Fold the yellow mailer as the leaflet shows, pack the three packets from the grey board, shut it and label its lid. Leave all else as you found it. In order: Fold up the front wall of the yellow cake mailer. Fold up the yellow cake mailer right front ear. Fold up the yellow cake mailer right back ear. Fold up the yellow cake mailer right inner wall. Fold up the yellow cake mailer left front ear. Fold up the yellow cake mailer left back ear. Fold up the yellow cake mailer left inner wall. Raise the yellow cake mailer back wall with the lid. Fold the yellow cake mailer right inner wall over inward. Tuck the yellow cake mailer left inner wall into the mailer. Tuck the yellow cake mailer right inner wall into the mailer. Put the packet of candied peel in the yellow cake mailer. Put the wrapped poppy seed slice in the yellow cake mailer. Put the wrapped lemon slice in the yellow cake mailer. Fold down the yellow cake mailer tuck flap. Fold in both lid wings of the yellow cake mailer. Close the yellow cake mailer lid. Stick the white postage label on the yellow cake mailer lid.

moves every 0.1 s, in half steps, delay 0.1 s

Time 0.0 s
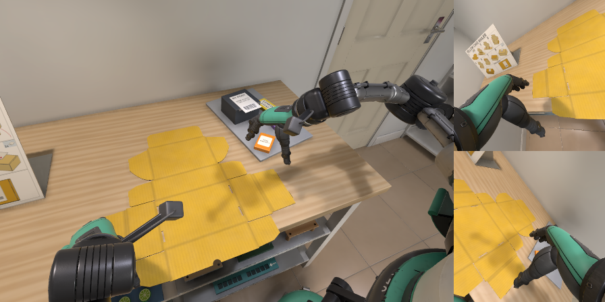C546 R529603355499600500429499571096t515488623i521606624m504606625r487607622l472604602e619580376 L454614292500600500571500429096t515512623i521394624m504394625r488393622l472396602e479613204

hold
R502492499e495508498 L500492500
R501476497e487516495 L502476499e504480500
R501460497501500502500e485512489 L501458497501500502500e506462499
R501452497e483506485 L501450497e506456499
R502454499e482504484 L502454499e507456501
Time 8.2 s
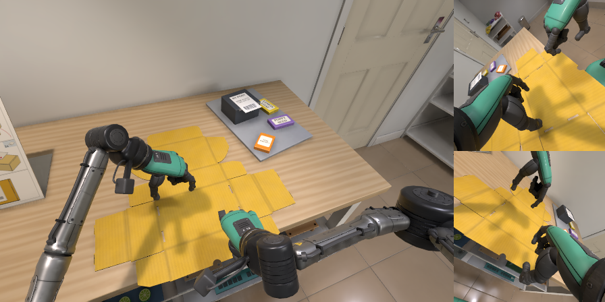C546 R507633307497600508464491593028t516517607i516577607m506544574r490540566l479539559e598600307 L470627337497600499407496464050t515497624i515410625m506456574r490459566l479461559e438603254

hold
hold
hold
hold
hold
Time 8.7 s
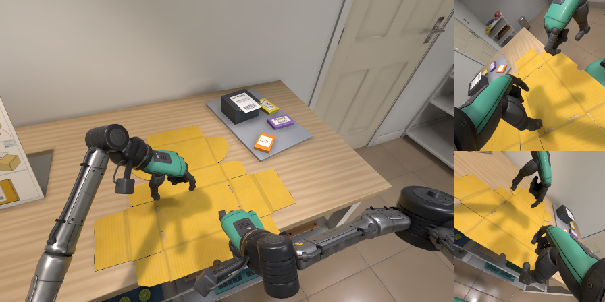C546 R507633307497600508464491593028t516517607i516577607m506544574r490540566l479539559e598600307 L470627337497600499407496464050t515497624i515410625m506456574r490459566l479461559e438603254

hold
hold
hold
hold
R500504500 L500504500
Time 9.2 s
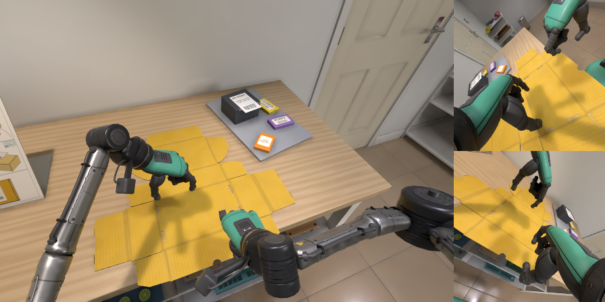C546 R507633307497600508464491593028t516517607i516577607m506544574r490540566l479539559e598600307 L470627337497600499407496464050t515497624i515410625m506456574r490459566l479461559e438603254

R498524496 L499526498
R499550492500502500500 L497550497
R498566494503502503500 L495564498
R497570497509502505500 L497568499
R496562502518502507500e503520488 L499564498500498500500
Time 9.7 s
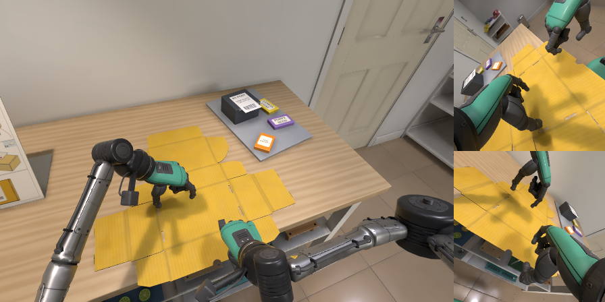C546 R506644306496599510465489593028t516517607i516577607m506544574r490540566l479539559e599604305 L470638337496600499407496464050t515497624i515410625m506456574r490459566l479461559e439606252

R496550506525500509500 L499558498
R498542505528500510500 L497546499
R499534503526500511500 L497534499
R500518500516500506500 L499528498
R500506500 L499528498
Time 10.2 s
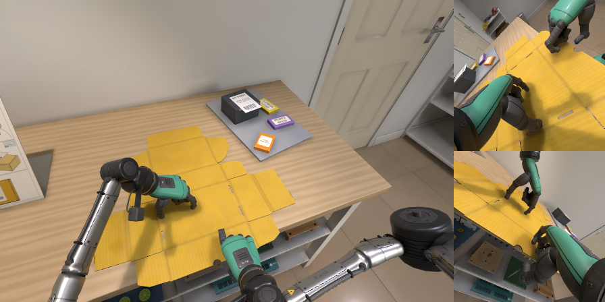C546 R505656308488594531467466588028t516517607i516577607m506544574r490540566l479539559e599610301 L469650337497600499407497463049t515497624i515410625m506456574r490459566l479461559e440611249

L499530498
hold
Li500498501
hold
Li500497501
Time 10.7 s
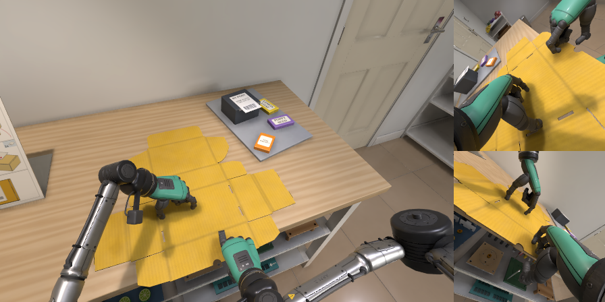C546 R505656308488594532467466588028t516517607i516577607m506544574r490540566l479539559e599610301 L469651337500600501407500463049t516498624i515411625m506456574r490459566l479461559e440612249

hold
Li500496500
hold
Lt499500500i500495500
hold
Li500495499
R499502507
Li500495499
hold
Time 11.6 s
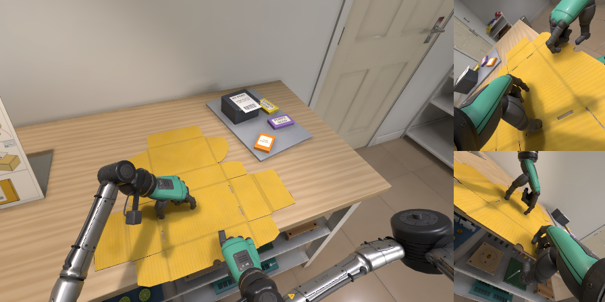C546 R505656308488594532467466588028t516517607i516577607m506544574r490540566l479539559e599610301 L469651336500600501407500463049t515497624i515410625m506456574r490459566l479461559e440612249

R500500504 Li500494500
Lt500499500
R498500510503500501500
R493500518506500504500
R490500524509500505500
R491500525510500504500
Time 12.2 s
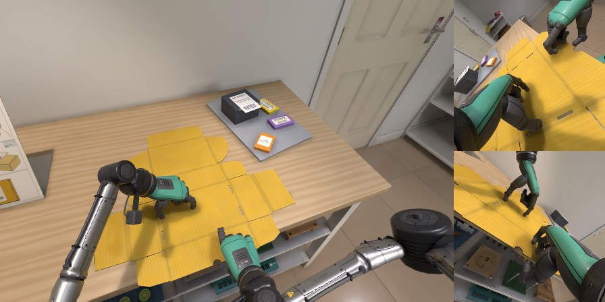C546 R504656311486593535468462587028t516517607i516577607m506544574r490540566l479539559e599610301 L469651336500600501407500463049t515497624i515410625m506456574r490459566l479461559e440612249

R494496522508500503500 Li500494500
R497488512
R499484507
R500484504e497490508 Li500493499
R499484503
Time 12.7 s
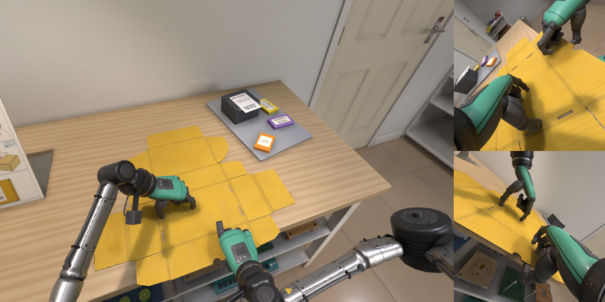C546 R503653314485591540469458585029t516516607i516577607m506544574r490540566l479539559e599610301 L469651336500600501407500463049t515497624i515410626m506456574r490459566l479461559e440612249

R499482503
R500478504
R499476507
R498474510
R497470512499500498500t499501498
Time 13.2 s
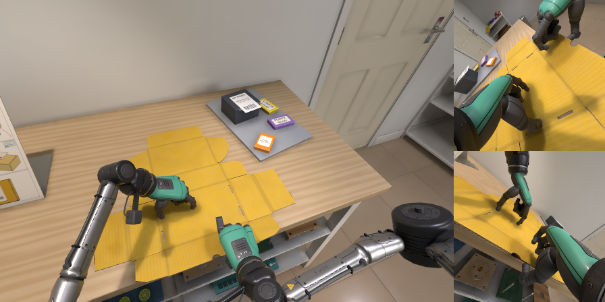C546 R503648314485590540469457585030t516516608i516577607m506544574r490540566l479539559e599608303 L469651336500600501407500463049t515497624i515410625m506456574r490459566l479461559e440612249

R495464519
R491462525
R489464531e495478513 Li500493499
R487468536t499501498e495476513 Lt500501500
R486472543e496480510
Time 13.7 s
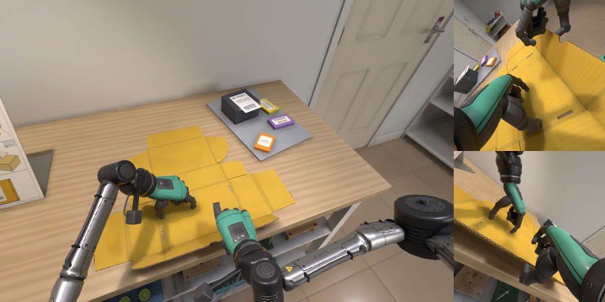C546 R501638320485590540468457585029t516516607i516577607m506544574r490540566l479539559e598604305 L469651336499600501407500463049t515497624i515409625m506456574r490459566l479461559e440612249

R485480546e495486509 Li500493500
R484490548e495490509
R482502551e494492507
R482512551t500501498e493496505
R486522549e492500501
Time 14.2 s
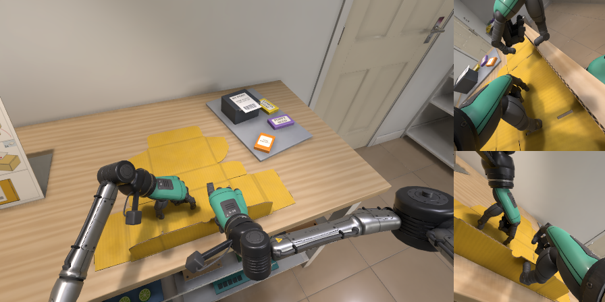C546 R496635331485591540468458585028t515517606i516577607m506544574r490540566l479539559e596600308 L469651336500600501407500463050t515497624i515409626m506456574r490459566l479461559e440612249

R487528547e492502501
R486530545t500498499e491504499
R490526537e493504499
R496516521t500497500 Lt500499500
R499508509 Li500493499
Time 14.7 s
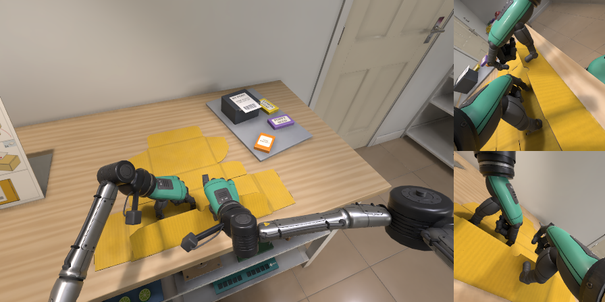C546 R493640340486591539468458585027t516518606i516577607m506544574r490540566l479539559e594600308 L469651336500600501407500463050t515497624i515409626m506456574r490459566l479461559e440612249

Rt500498500
hold
Rt500497500
hold
Rt499497500
hold
R503496503497500499500
R509474501495500498500
R515454500490500498500
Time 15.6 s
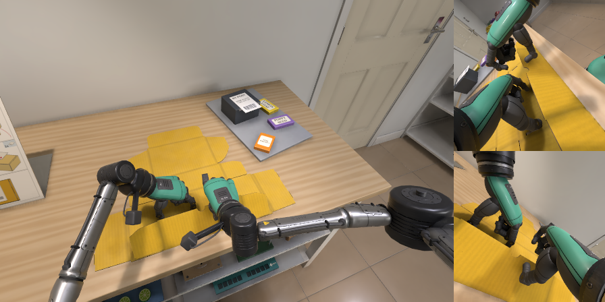C546 R493639340486591539468459585030t516516607i516577607m506544574r490540566l479539559e594600308 L469651336500600501407500463050t515497624i515409626m506456574r490459566l479461559e440612249

R522446500488500497500t500500499 Li501494499
R538458497482498499500e543468504
R562480493475494506500t501501499e580470490
R583496491468490511500e609472471
R595506488466488512500t500501500e622468455 Li500496499
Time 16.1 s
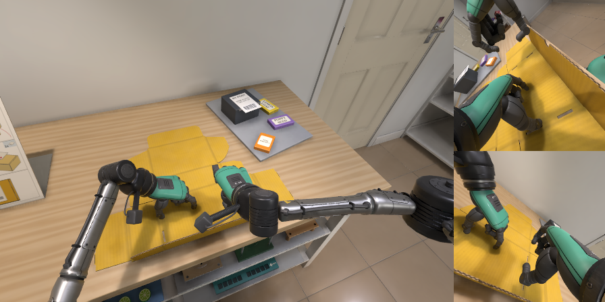C546 R502629338485595526467471590030t516516607i516577607m506544574r490540566l479539559e604593308 L469651337499600501407500463050t516497624i515407625m506456574r490459566l479461559e440611249

R597508489467490514500e619458443 Li500497500
R597512487465490515500
R589510488467490514500
R577508491472492510500 Lt499499500i501497500
R553506497481494506500
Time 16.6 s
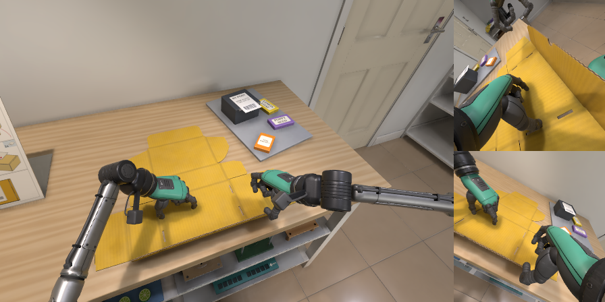C546 R527631332472596494460493591029t516517607i516577607m506544574r490540566l479539559e634583293 L469651337499600501407500463051t515498624i515408625m506456574r490459566l479461559e440611249

R522504501 Lt499499501i501498501
R503504503
R498504505498500501500 Lt499498501
Lt499500500i500499500
R500502504 Lt500494500i501507500m500500499r500500499l500500499
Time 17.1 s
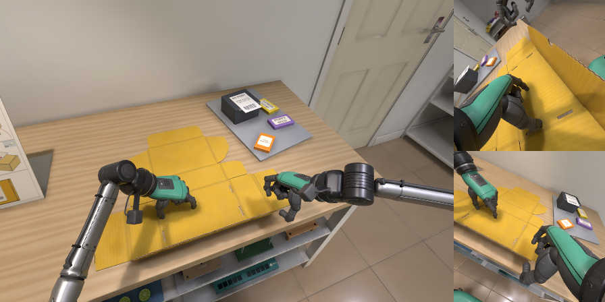C546 R534631331469594486457500590029t516517607i516577607m506544574r490540566l479539559e640579287 L469651337499600501407500463050t515497625i515408626m506456574r490459566l479461559e440611249

Lt500487500i501515500m500500497r500500497l500500497
Lt501478499i502522499
Lt501482499i502519500m500500497r500500497l501499497
R496516506 Lt501490500i501511501m500500497r500500497l501499498
R492542512 Lt500499500i500506501m500500497l501499498
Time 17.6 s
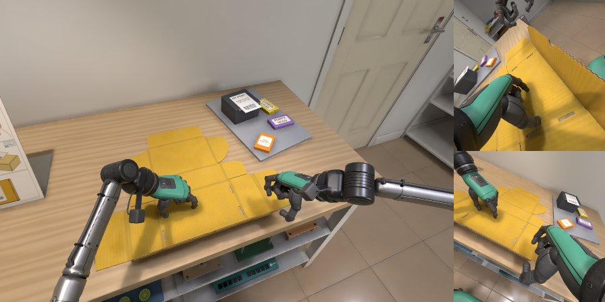C546 R534631331469594485457500590029t516517607i516577607m506544574r490540566l479539559e640579287 L470650337499600501407499463039t515488625i515413625m506456571r490460563l478460557e441611249

R490560517 Lt500506500i501502500m500500497r500500497l500500498
R490562522 Lt500508500i501501500m500500497l500500498
R490558524 Lt500510500i501500500r500499498
R490554524 Lt500511501i501500501m501500500r500499500l500500501
R487536530 Li500499500m500500502r500499501
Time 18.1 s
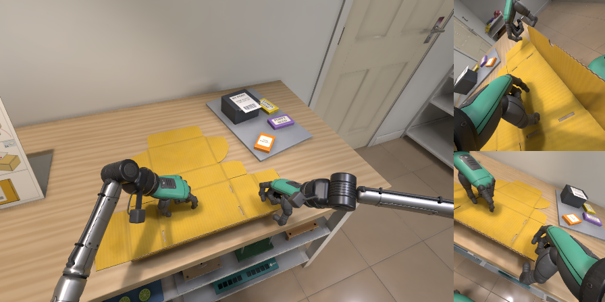C546 R532645335469594485457500590029t516517607i516577607m506544574r490540566l479539559e636584290 L470650337499600501407499463036t515486624i515413625m506456567r490459560l478460554e441611249

R483514537 Lt500507500m500500503r500500503l501501503
R479498544501500497500 Lt500507500m500500503
R478490544503500497500 Li500499501m500500503r500501503l501501502
R475486539504496494500e470500528 Ll500500502
R470484532506492489500 Lm500500502
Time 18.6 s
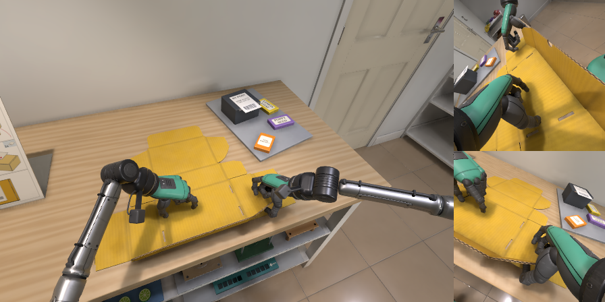C546 R528648344470594486457500590029t516516607i516577607m506544574r490540566l479539559e630589295 L470651337498600501407499463042t515491625i514411625m506456570r490459563l479461556e441611249

R466484523509484485500 Lr500500501
R462482512510474483500t501500499 Lt500502500i501500500
R460482502512464482500 Lm500500501
R459480496513458484500
R459482491513458484500
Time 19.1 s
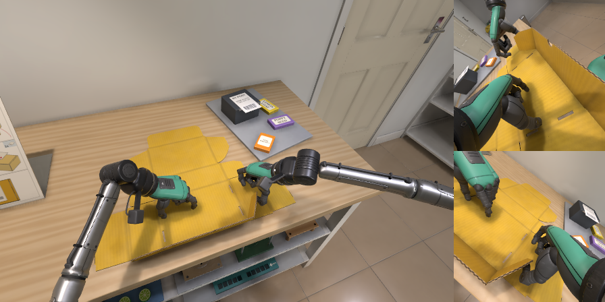C546 R520643349485598490440499580029t516517607i516577607m506544574r490540566l479539559e620588303 L470651337499600501407499463046t515494625i515411625m506456572r490460564l478460558e440612249

R458484488513460486500 Lr500500501
R458486483513460490500
R461490480510462493500
R465496478505472496500 Ll500500501
R464500476501486497500e476496510
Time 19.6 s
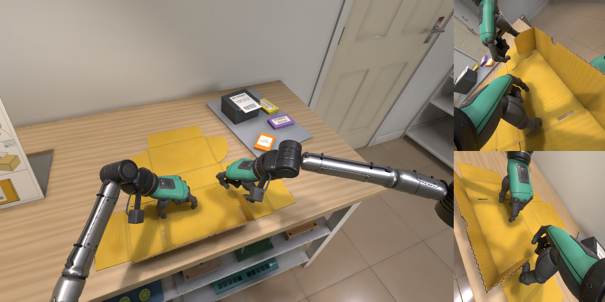C546 R510639344499600499414499552029t516517607i516577607m506544574r490540566l479539559e612587308 L470651337499600501407499463046t515494625i515411625m506456573r490460565l478460558e440612249

R471504482
R484504494
R496504500
R499502503
Rt499500500
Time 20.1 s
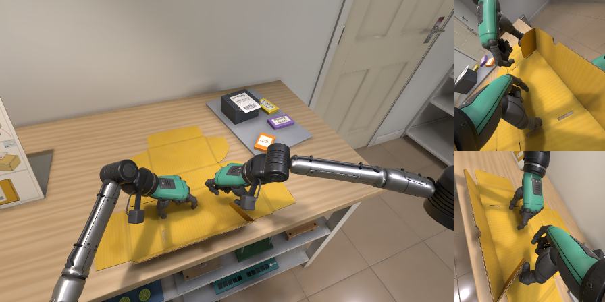C546 R504639340500600500411500546029t516517607i516577607m506544574r490540566l479539559e608587309 L470651337499600501407499463046t515494625i515411625m506456573r490460565l478460559e441611249

hold
hold
Rt500499500
hold
R497504503t501499500
hold
